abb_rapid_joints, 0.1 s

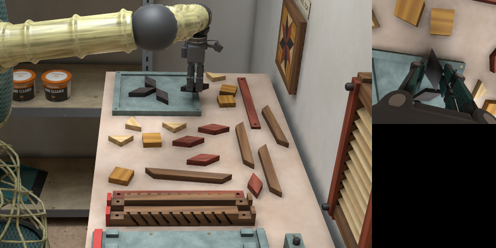R joints 102 15 69 89 102 73 -96, 764 98 76, 0 -1 -100, -24 -97 1, 38. Torso joints 585. Base. Camera 407 -1704 1005, 16 85 -51, 99 -16 4
MoveAbsJ [101.8,14.8,68.8,88.9,102.0,72.8,-96.0], vmax, fine, tool0;
g_MoveTo 37.7;
Set_torso [584.8];
Set_base [0.0,0.0,0.0];

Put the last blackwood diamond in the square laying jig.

MoveAbsJ [101.9,12.4,69.6,90.7,102.1,72.5,-95.1], vmax, fine, tool0;
g_MoveTo 34.0;
